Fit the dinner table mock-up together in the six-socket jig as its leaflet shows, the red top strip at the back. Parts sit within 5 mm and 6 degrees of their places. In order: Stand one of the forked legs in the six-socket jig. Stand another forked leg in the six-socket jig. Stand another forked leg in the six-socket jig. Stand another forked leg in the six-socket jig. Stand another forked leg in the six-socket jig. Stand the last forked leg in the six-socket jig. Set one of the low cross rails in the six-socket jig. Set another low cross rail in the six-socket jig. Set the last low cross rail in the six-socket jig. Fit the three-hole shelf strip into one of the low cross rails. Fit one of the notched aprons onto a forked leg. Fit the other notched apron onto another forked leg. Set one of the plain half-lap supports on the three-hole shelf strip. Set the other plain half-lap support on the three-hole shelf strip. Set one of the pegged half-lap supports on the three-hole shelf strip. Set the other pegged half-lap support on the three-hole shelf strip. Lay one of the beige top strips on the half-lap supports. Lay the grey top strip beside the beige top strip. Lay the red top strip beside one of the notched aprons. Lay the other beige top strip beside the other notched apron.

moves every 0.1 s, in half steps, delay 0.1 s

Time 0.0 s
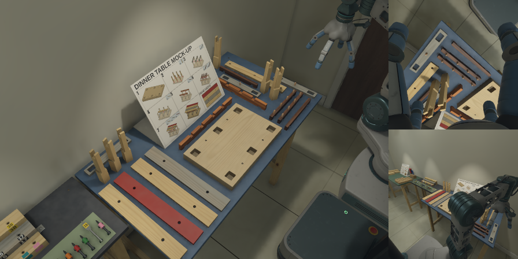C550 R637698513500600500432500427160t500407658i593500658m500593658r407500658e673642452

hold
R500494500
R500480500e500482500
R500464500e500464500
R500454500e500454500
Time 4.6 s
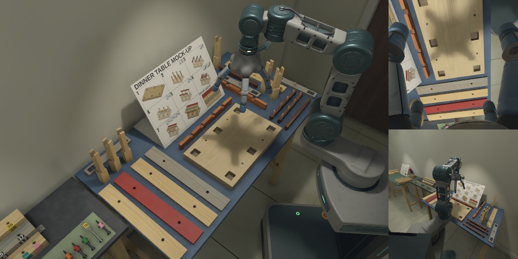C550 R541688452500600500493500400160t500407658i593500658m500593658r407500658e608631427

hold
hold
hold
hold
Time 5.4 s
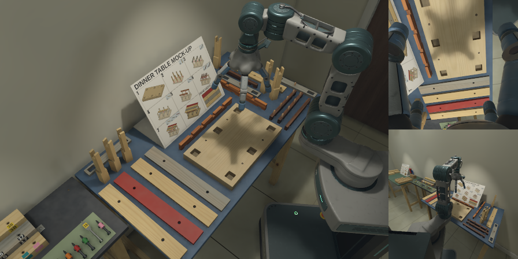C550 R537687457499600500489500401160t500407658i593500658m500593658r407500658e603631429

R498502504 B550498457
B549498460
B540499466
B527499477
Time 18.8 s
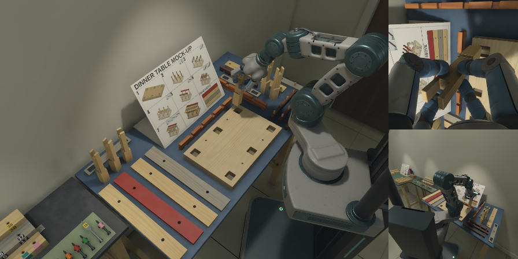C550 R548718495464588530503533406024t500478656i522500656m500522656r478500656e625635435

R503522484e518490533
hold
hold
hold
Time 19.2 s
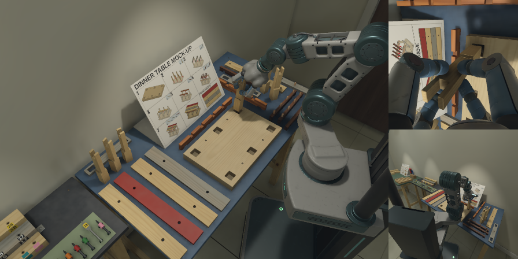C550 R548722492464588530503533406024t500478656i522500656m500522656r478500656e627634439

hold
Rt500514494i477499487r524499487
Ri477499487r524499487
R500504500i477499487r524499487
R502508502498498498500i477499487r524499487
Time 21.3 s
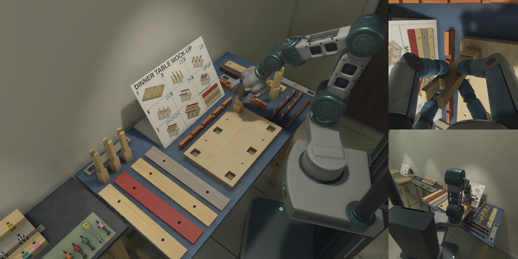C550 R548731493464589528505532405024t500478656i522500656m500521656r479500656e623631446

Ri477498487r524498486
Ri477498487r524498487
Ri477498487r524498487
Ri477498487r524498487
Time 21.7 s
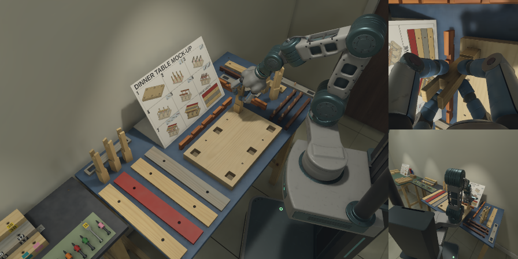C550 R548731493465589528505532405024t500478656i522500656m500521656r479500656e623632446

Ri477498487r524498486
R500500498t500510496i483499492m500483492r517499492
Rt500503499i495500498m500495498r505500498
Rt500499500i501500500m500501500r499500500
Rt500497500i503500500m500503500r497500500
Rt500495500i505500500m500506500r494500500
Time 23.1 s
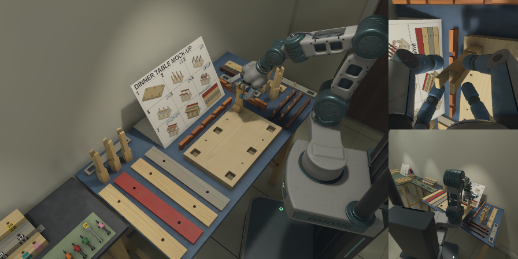C550 R548722493465589528505532405046t500467657i532500658m500533658r467500658e627632444

R531428510492504494500
R553452519489506489500
R574476540485510485500
R581492561483510481500
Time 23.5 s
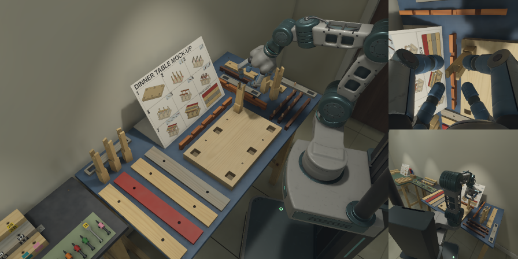C550 R557709495470592524503526403046t500468657i532500658m500532658r467500658e634632441

R573498578481512479500
R563500592481512481500
R552502599481512481500
R548504601481512481500
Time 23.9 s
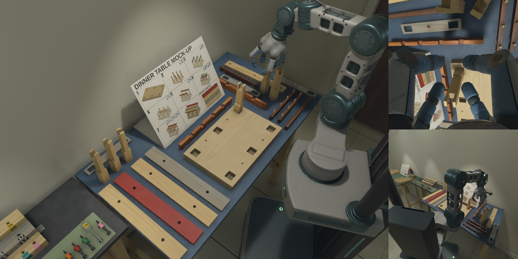C550 R572708512485598513497512401046t500468657i532500658m500532658r467500658e627631446

R543512593483512481500
R537524578487510483500
R529536554493508488500
R518540531496504494500
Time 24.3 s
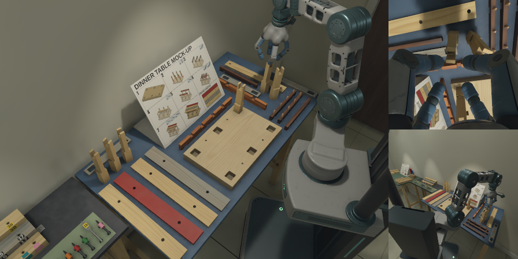C550 R582713531498600500490500400046t500468657i532500658m500532658r467500658e616636467

R507526512500502496500
hold
hold
hold
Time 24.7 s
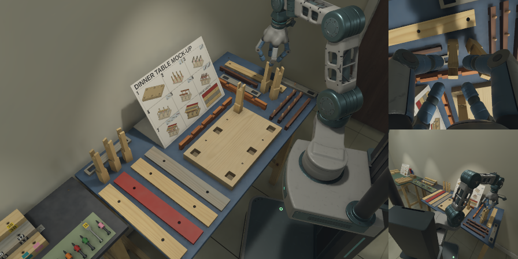C550 R583716532500600500489500401046t500468657i532500658m500532658r467500658e615636469

hold
hold
R500524500
R500546500
R500556502
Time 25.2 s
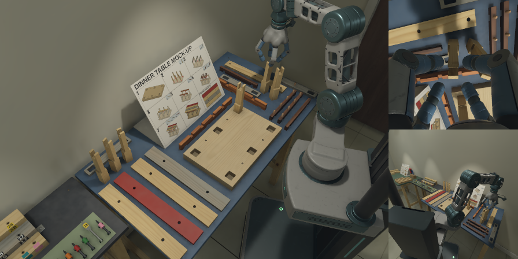C550 R583718532500600501489501401046t500468657i532500658m500532658r467500658e615637469

R500552500e501512516
R502542500
R502528500
R500514500
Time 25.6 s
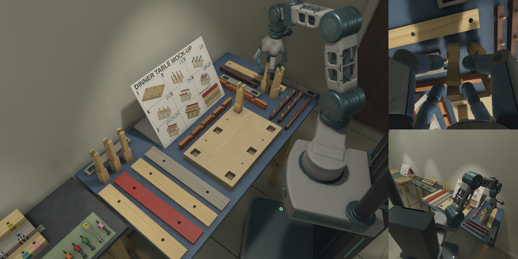C550 R583729533500600500489500401046t500468657i532500658m500532658r467500658e614639472

hold
hold
hold
hold
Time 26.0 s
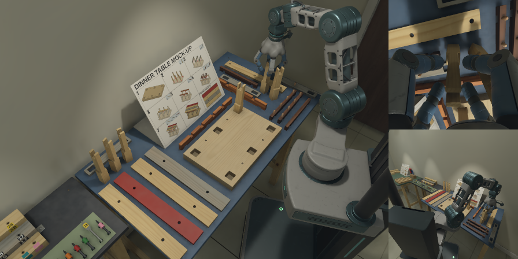C550 R583731533500600500489500401046t500468657i532500658m500532658r467500658e614639473

hold
hold
hold
R502500500
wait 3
Rt500506500i494500500m500493500r507500500
Rt500512500i488500500m500487500r513500500
Rt500512500i488500500m500487500r513500500
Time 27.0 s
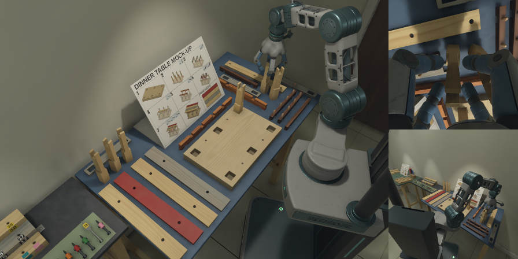C550 R584731533500600500489500401040t500470658i530500658m500530658r470500658e614639473

Rt500502499i496500498m500496498r505500498
Rt500507496i489500494m500488494r512500494
Rt500513493i479500489m500479488r522500488
R500498500t500517491i474500486m500474485r527500485
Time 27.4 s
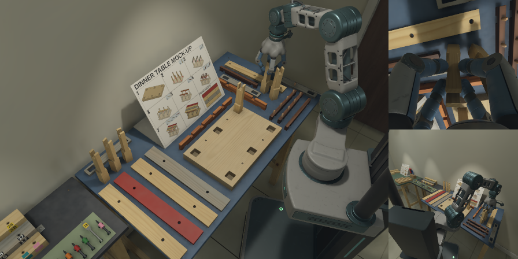C550 R584731533500600500489500401027t500477657i523500657m500523657r477500657e614639473

R500494500t500515492m500475486
R498486500
R496466496498504500500t500514493m500476487
R492444492498508500500
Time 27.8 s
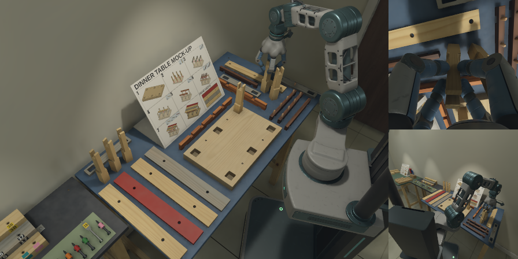C550 R583729533500600500489500401022t500479656i522500656m500521656r478500657e614638472

R483430479500514500500
R474432466500522500500
R469452452500530500500
R465476446500534500500
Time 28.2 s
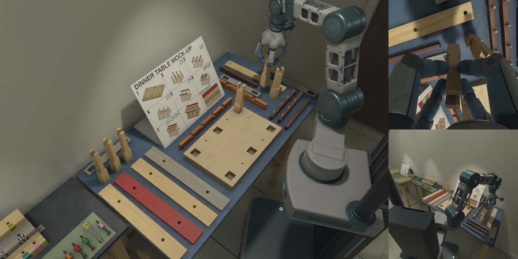C550 R580716529500600500479500402022t500479656i522500656m500521656r478500657e615636467

R465492442498536500500
R467498440498536500500
R474500438498536500500
R478500435500536500500
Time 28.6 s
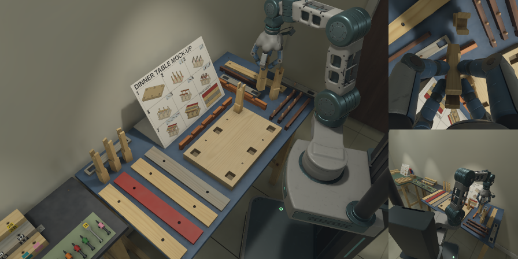C550 R573713515500600500452500412022t500479656i522500656m500521656r478500657e615633457

R482500433500536500500
R488500433498536500500
R494500434498536500500
R498500432498536500500
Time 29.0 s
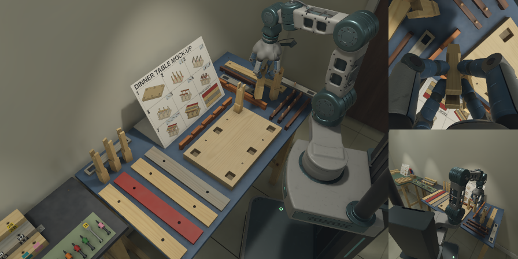C550 R570713503500600501433500426022t500479656i522500656m500521656r478500657e618631451

R504502430498538500500
R510502432498538500500e542504470
R516502435498536500500
R522500435498536500500
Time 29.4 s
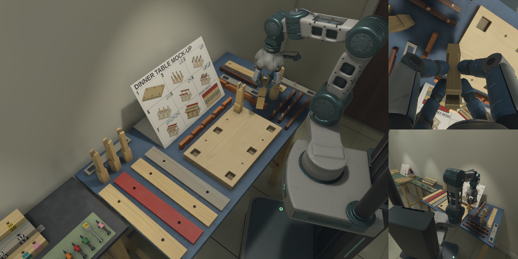C550 R570714488500600501415500447022t500479656i522500656m500521656r478500657e625632444

R524500435498536500500
R528504438498536500500
R531510442498534500500
R529516448498532500500e549514489
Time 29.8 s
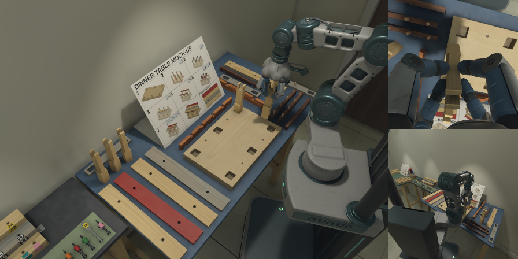C550 R575714475500600501404500471022t500479656i522500656m500521656r478500657e636634438

R522528461498524500500e536504500
R518534475498516500500e520496507
R509524488r527500485
R502508496
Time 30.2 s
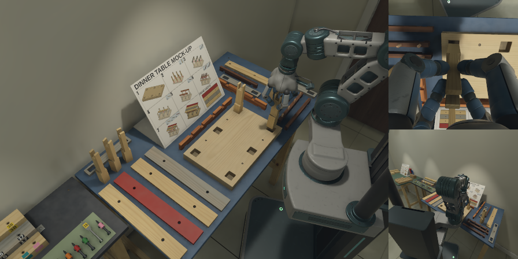C550 R580720467500600500401500489022t500479656i522500656m500521656r478500657e644636438

R500500500500500500500
hold
hold
hold
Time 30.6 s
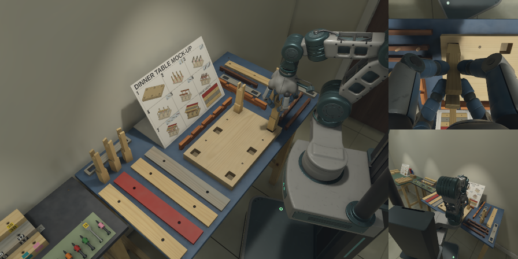C550 R581721466500600500400500490022t500479656i522500656m500521656r478500657e644636438

R498502500500498500500
R500502500500496500500
R500502500500496500500t500513494m499477487r527499484
R500504500502496500500e500494506
R500504500e502492506
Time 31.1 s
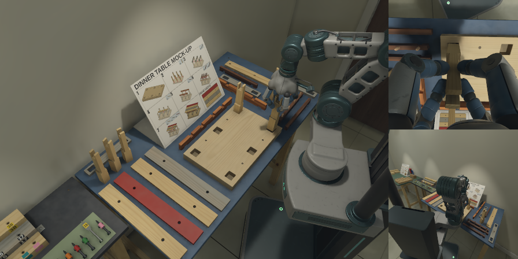C550 R581721466500600500401500488022t500479656i522500656m500521656r478500657e644636438

R500504500500496502500e500492502
R500504500e500492500
R500506500500498500500
R500508500i476499487m499477488r527499484
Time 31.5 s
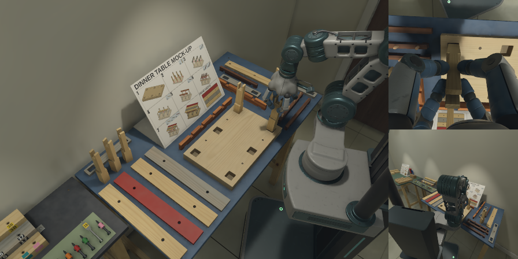C550 R581723466499600501401499486022t500479656i522500656m500521656r478500657e644634439

R500512500i476499487m499477488r527499484
R500512500i476499487m499477488r527499484
R500510500i476499487m499477487r527499484
R500510500i476499487m499477487r527499484
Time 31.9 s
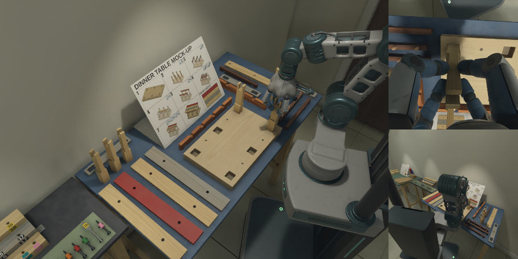C550 R581725466499600501401500485022t500479656i522500656m500521656r478500657e643634439

R500510500i476499487m499477487r527499484e494494504
R500510500i476499487m499477487r527499484e494494504
R500510500i476499487m499477487r527499484e496496502
R500512500i476499487m499477487r527499484e496498502
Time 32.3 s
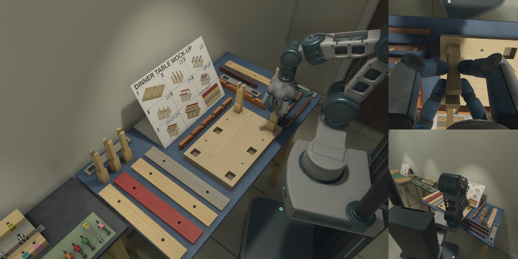C550 R581727466500600501401500485022t500479656i522500656m500521656r478500657e641633440

R500510500i476499487m499477487r527499484e496496502
R500510500i476499487m498477487r527499484e496496500
R500508500i476499487m498477487r527499484
R500500500i476499487m498477487r527499484
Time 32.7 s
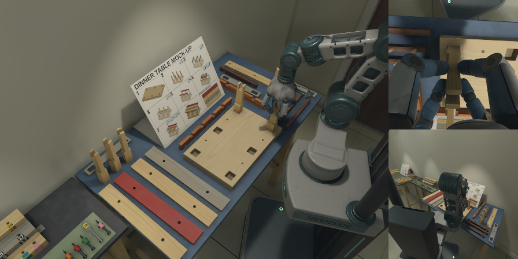C550 R581729466499600501401499485022t500479656i522500656m500521656r478500657e640632440

Ri476499487m498477488r527499484
Ri476499487m498477487r527499484
Ri476499487m498477487r527499484
Ri476499487m498477487r528499484
Ri476499487m498477487r528499484
Rt500512495i478499489m498479489r525499486
Rt500505498i490500496m499490496r512500495
Rt500499500i501500500m500501500r499500500
Rt500497500i503500500m500503500r497500500
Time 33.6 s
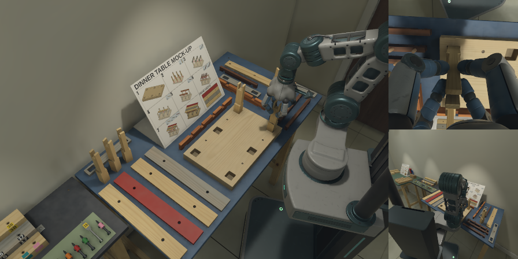C550 R581729466499600501401500485023t500479656i522500656m500521656r478500657e640632440

Rt500496500i504500500m500504500r496500500
Rt500492500i507500500m500508500r493500499
Rt500493501m500509501r493500500
Ri505500501m500506501r495500500
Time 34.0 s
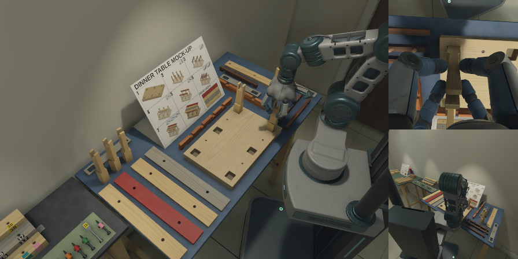C550 R581729466499600501401500485032t500474656i526500657m500525657r473500657e640632440

hold
R500478500
R500448500
R500420502
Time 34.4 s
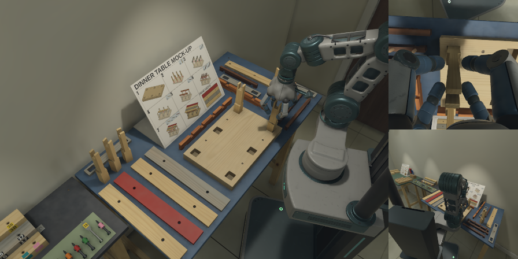C550 R581726466499600501401500485043t500469657i531500657m500531658r468500657e643633439

R502406506t500499500
R505418524500498500500
R509442547500496498500
R516470575500494498500
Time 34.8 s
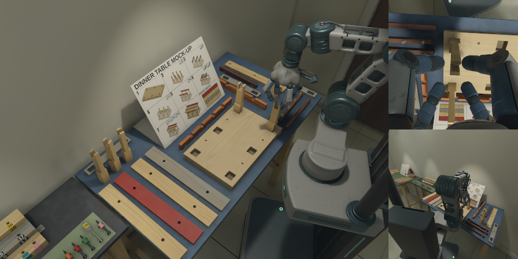C550 R581710468499600501401499485044t500469657i531500658m500531658r468500657e646634437

R520490599500492498500
R526502610500490498500
R525506614500490500500e455490541
R525506614500490500500
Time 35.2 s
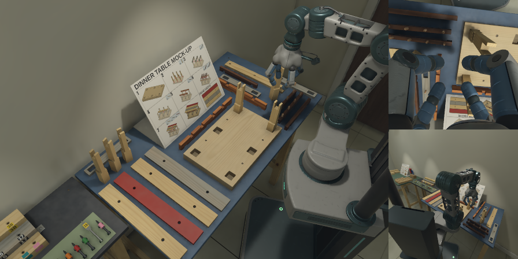C550 R586707490500600500402500478044t500468657i531500658m500531658r468500657e635631441

R527508614502490500500
R522514607502492498500
R520524597502494498500
R516536573502494500500
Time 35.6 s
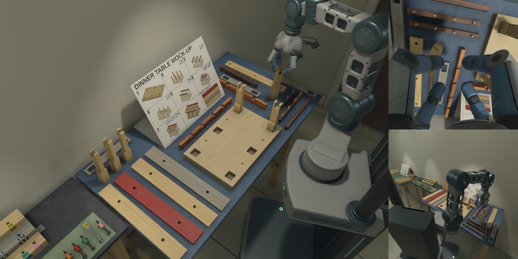C550 R591709512500600499404500472044t500468657i531500658m500531658r468500657e627632454

R511544547
R505534522
R502516508
hold
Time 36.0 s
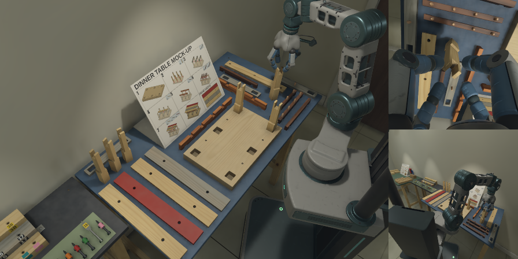C550 R593716521500600499405500469044t500468657i531500658m500531658r468500657e625634459

hold
R500522500
R500546500502500498500
R500554498
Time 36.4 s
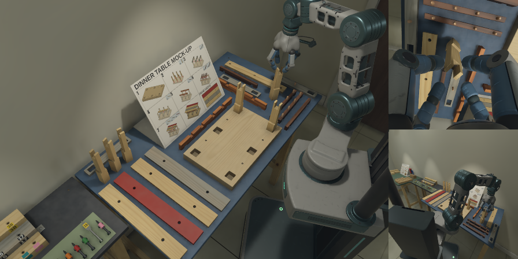C550 R593718521500600500405500470044t500468657i531500658m500531658r468500657e625634460

R498548498
R500536500
R500526500
R500514500
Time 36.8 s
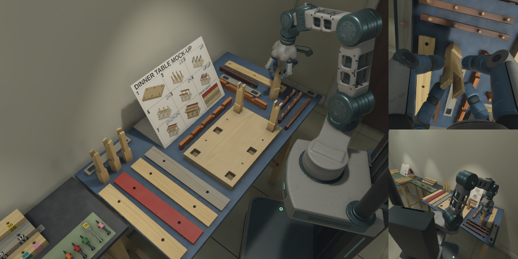C550 R593728521501600500405501469044t500468657i531500658m500531658r468500657e624635462

hold
hold
hold
Rt500511500i488500500m500487500r511500500
hold
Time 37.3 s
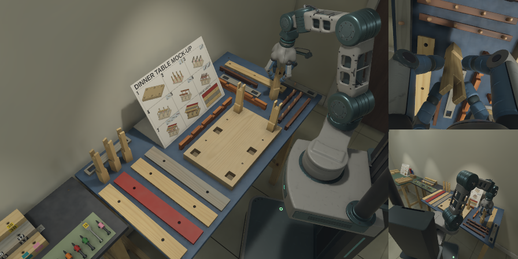C550 R593730521501600501405501470040t500470657i530500658m500530658r469500657e623635463

Rt500511500i488500500m500488500r512500500
Rt500502500m500497499r505500500
Rt500499500m500499499r505500500
Rt500507497i491500496m500486494r508500496
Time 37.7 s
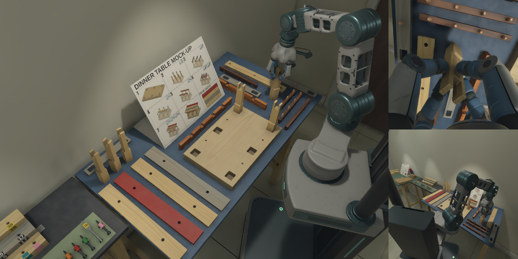C550 R593729521501600501405501470027t500477658i518500658m500523659r480500657e623635463

Rt500515493i482500489m500476488r517500490
Rt500520490i476500484m500470483r523500485
R500496500i477500486r521500487
R500492500i478500487r520500488
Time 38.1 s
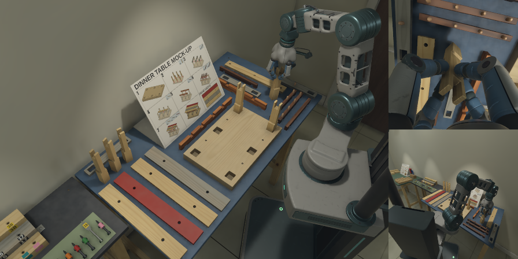C550 R593729521501600501405501470023t500478657i515500656m500521658r484500655e623635463

R498478496i479500487
R493456488500504500500
R484438469500510500500
R471432446500518500500
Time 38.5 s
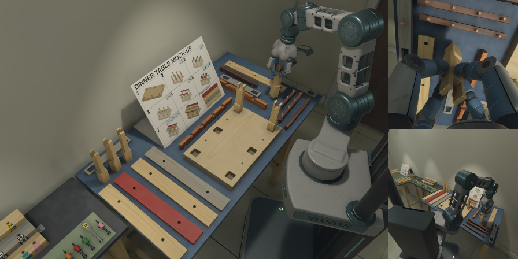C550 R591721518501600501404501473023t500478657i515500656m500521658r484500655e625633458

R458442425500526500500
R449462413500530500500e519492455
R443480408498532500500
R441492408498534500500
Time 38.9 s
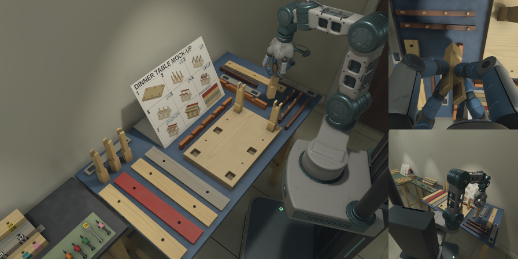C550 R581712501501600502400501493023t500478657i515500656m500521658r484500655e628631448

R437500406498534500500
R438504404498534502500
R442502404498536502500
R444502403498536502500
